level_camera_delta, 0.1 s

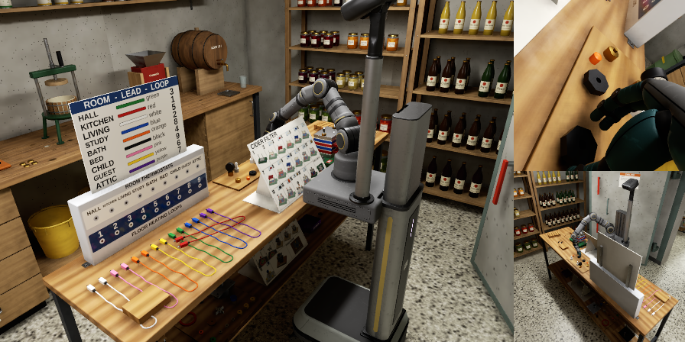R 2 782 1705, -1 100 0, -77 0 -64, 48, tips 12 9 104, 20 69 106, 6 70 106. Base. Camera 823, -2 44 90, 100 4 0

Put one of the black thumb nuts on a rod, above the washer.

R500514500500500500499t500500500i500500500m500500500
